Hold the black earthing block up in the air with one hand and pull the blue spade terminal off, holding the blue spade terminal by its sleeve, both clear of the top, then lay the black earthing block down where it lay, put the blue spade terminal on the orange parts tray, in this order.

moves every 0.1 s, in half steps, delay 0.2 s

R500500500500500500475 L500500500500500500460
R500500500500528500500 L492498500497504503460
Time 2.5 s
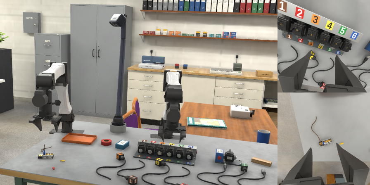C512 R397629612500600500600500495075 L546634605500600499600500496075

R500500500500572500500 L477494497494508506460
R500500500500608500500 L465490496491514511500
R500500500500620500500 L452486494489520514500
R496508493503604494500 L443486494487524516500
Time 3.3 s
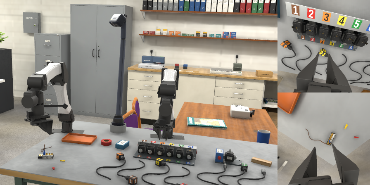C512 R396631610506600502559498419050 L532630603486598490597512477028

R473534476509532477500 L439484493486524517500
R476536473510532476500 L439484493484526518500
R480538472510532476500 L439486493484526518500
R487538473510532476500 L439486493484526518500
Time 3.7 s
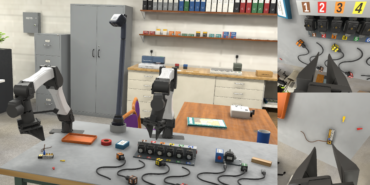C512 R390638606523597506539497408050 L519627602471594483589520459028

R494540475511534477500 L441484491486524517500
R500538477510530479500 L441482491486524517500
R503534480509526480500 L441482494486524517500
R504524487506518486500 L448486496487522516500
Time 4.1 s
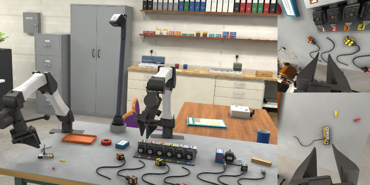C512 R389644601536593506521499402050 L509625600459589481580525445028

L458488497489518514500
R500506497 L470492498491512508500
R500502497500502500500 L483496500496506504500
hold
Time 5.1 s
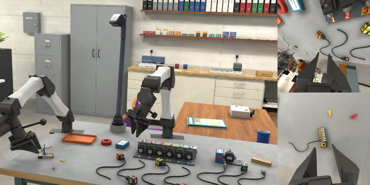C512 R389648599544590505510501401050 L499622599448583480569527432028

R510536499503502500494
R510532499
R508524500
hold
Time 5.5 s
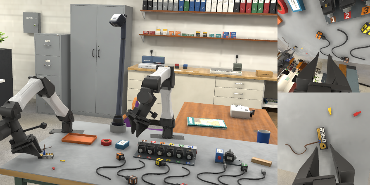C512 R391654599544589506509503400038 L499622599448583480569527432028

R503506500
hold
R503504500500500500462
hold
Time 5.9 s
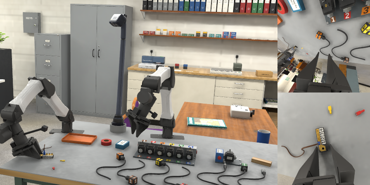C512 R391656599544589506509502400038 L499622599448583480569527432028

hold
hold
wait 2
R499494501 L482494499496508504500
R501482501 L466488497491514511500
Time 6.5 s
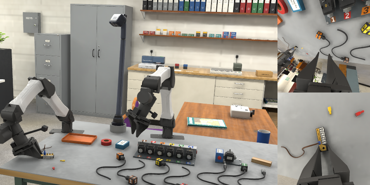C512 R392656599545589506509502400024 L499622599448583480569527432028

R508464500501502501500 L448484493486522517500
R516452499501504499500 L436482493484526518500
R527442499501506496500 L429480494483530520500
R538436499500506494500 L428478495483530523500
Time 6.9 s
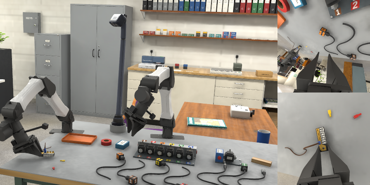C512 R393652599545589506508502400024 L492620599440577480559527424028

R552434496500508494500 L428480498483530523500
R564436493500510492500 L426482497483530523500
R571442492501512490500 L426484497482530521500
R575446493500514489500 L425484495482530521500
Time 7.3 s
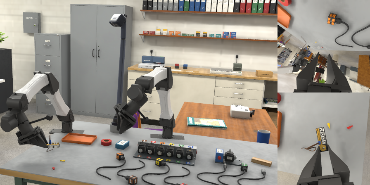C512 R402639598548588503503502400024 L477616598425564486538524411028

R576452495500514489500 L428486495482530521500
R578456496500512489500 L428488495482530521500
R578460496501512490500 L428490495483530523500
R574464495501512490500 L426490497483530523500
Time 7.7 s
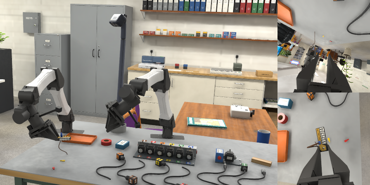C512 R416630597554584499495502400024 L463613596415552494517516403028

R566468493500512492500 L428490498483530520500
R558474493500510492500 L431492498483530520500
R542480495499508493500 L445494498486524517500
R533486496500506494500 L458496500490518513500
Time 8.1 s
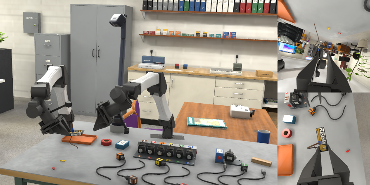C512 R428624596558581495488503401024 L450611596408540506496506400028

R520490497 L473498501494512508500
hold
hold
R501494499 L497500500
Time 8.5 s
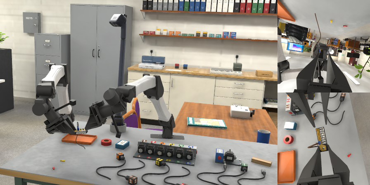C512 R432623595559580494485504401024 L444611595407534512487500401028

hold
hold
hold
hold
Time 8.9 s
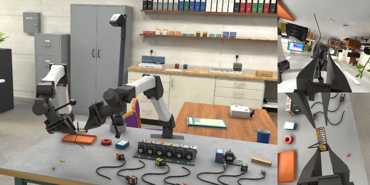C512 R432623595559580494485504401024 L444610595407534512487500401028

hold
hold
hold
hold
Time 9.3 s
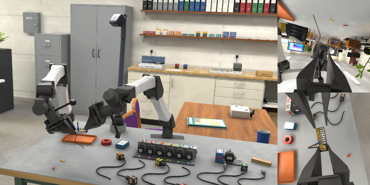C512 R432623595559580494485504401024 L444610595407534512487500401028

hold
hold
hold
hold
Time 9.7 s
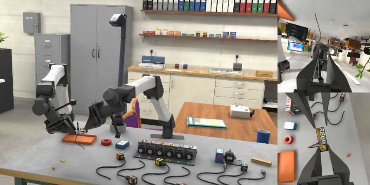C512 R432623595559580494485504401024 L444610595407534512487500401028

hold
hold
hold
L490500507500502503500
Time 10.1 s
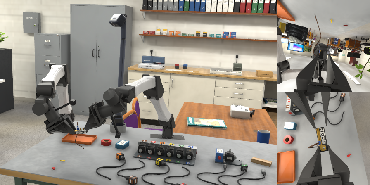C512 R432623595559580494485504401024 L444610595407534512487500401028

L482500513499502507500
L472502517500502508500
L463500520500502511493
L460500517
L463504511500502506500
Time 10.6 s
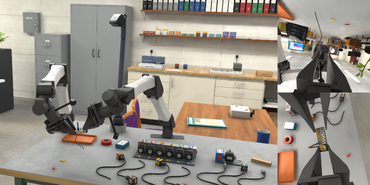C512 R432623595559580494485504401024 L441611597406531513487500401028

L469506508
L477506506
hold
L494502500
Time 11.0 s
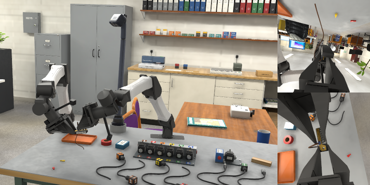C512 R432623595559580494485504401024 L433612600405527514485499401021

hold
hold
hold
L501502501500500500494
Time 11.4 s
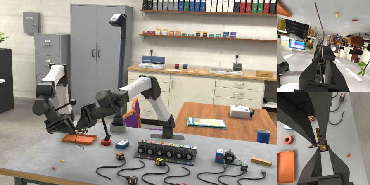C512 R432623595559580494485504401024 L432612600405527514485499401021

L501502501500500500479
L503502503
hold
hold
R501498501 L500498500500500500500
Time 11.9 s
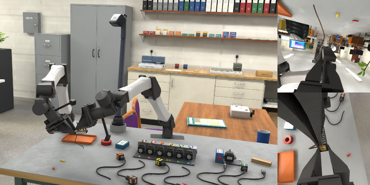C512 R432623595559580494485504401024 L433612600405527514485499401004

R493508499500500506500 L496480504496504507500
R486522497500502514500 L487458510490510516500
R475536494500502523500 L483438514486516523500
R465548493501504530500 L479420521480522531500
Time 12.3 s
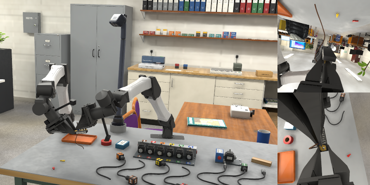C512 R432623595559581494485503401024 L432612600405527514485499401004

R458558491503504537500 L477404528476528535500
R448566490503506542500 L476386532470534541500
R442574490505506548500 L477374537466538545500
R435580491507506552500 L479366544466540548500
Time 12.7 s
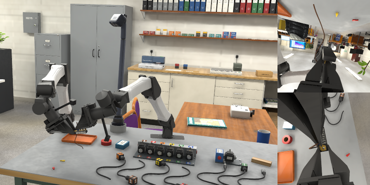C512 R431624595557582493485502401024 L432610600404524514484496401004

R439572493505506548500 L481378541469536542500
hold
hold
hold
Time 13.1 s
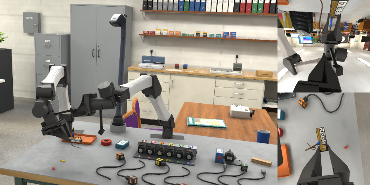C512 R425632594540591494483501402024 L429595604404509526472478406000

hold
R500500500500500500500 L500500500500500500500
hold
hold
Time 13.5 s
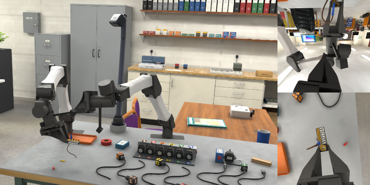C512 R423634594537593494482501402024 L429594605404508528471477407000

R506494500500500497500 L507506496504496496522
R510488501499500493500 L518514490507492490500
R516480501499498487500 L527524487511488483500
R523472503499498482500 L535532482516484479500
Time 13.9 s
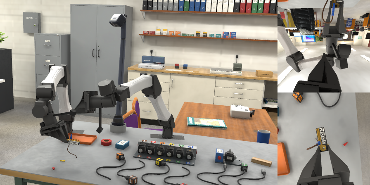C512 R424633594537593494482501402024 L429594604404509527471478407000

R527466504499498479500 L540540480518480476500
R531464506499498476500 L538544479518480476500
R528464506499498476500 L524552485513484482500
R524466504499498479500 L503554492509490489500
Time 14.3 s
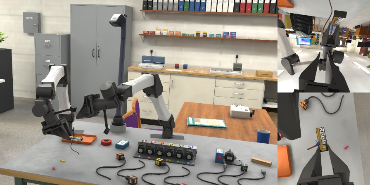C512 R427629594546589494483502401024 L435600602404519520478490403022

R518474504499498484500 L484546499
R514480503497498489500 L470530501
R510488501499498493500 L470518504
L477510503
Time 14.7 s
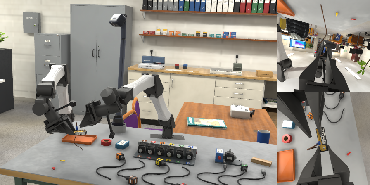C512 R432624595557582494485504401024 L437609600405526514485499401022

hold
hold
L497500500
hold
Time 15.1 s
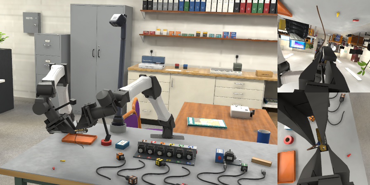C512 R432622595559580494485503401024 L433612601405526514485499401022

hold
hold
hold
L499502499501500499478
hold
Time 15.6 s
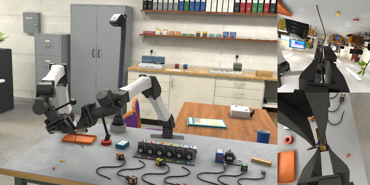C512 R432622595559580494485503401024 L432612601405526514485499401022

hold
hold
hold
hold
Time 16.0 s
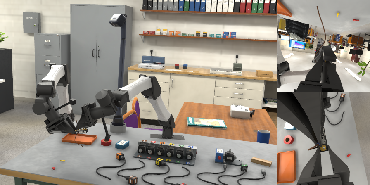C512 R432622595559580494485503401024 L432612601405527514485499401004

R500498500500500500500 L499498501499500501500
R497502497500500503500 L496492501497502503500
R494508497500500506500 L494484503496504507500
R490516496500502508500 L491472506493506510500
R484526496500502514500 L489460508490510516500
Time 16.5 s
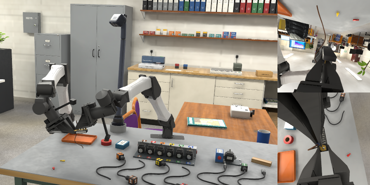C512 R432623595558581494485503401024 L432611601404526514485498401004

R480528494500502517500 L489452511489514517500
R479528493500502517500 L490450516489514517500
R477528494500502517500 L491448517487514518500
R482522496500502514500 L494458514489512514500
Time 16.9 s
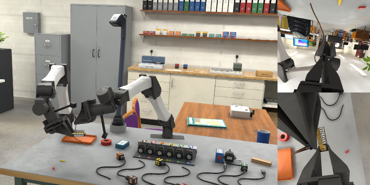C512 R429627594550586493484502401024 L430604602404518520478490403004

R492512497 L497476508
hold
R499502499
hold
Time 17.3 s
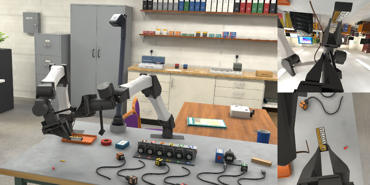C512 R426630594544589493483501401024 L429598604404513524474484405004

hold
hold
hold
R483508503501498501500 L506500517504494496500
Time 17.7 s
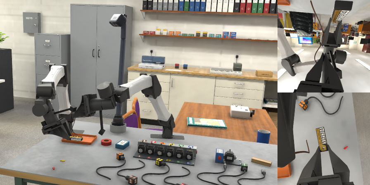C512 R426630594544589493483501401024 L429598604404513524474484405004

R466514506501494501500 L510500535513488490500
R442522510500488500500 L511502551518480485500
R425528512501482499500 L508504559521476479500
R408540518501478499500 L504508566523474477500
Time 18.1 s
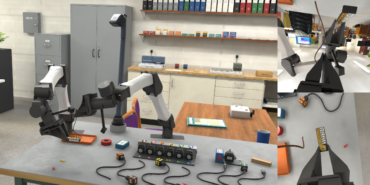C512 R420632595544590495486501401024 L430599610403517518480492402004

R399550524501478499500 L503510571524474479500
R399564524500478500500 L497512574524474479500
R411570518500480500500 L493514572523474477500
R432572514503484500500 L490516572524472476500
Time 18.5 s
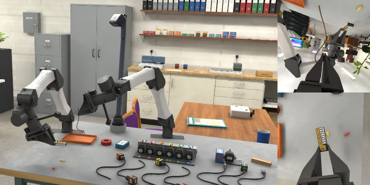C512 R405640598545590501499502400024 L431600621404528507495508400004

R450568510503490500500 L488518573524472476500
R472554506500494500500 L486518573526472477500
R486536500 L484518575524474479500
R496522499 L483518576526474477500
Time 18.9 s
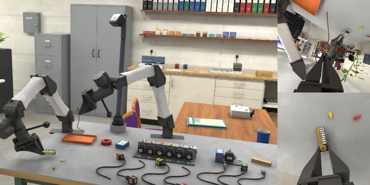C512 R393653600544590506508503400024 L429603635410542496514522404004

R500512497 L481516575524474476500
R499508499 L478516578523474477500
R497506500 L478522578524472476500
L480522576524472476500
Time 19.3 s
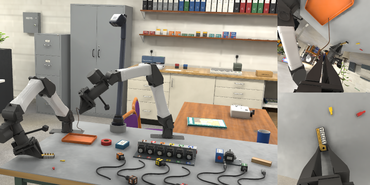C512 R392656600545589506509502400024 L425607649418557490534534412004

L480522571523474477500
L483518559518478482500
L486514548516482485500
L491508528
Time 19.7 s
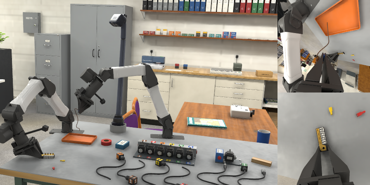C512 R392656600545589506508502400024 L421611664431571486556540427004

L496504513
hold
hold
hold
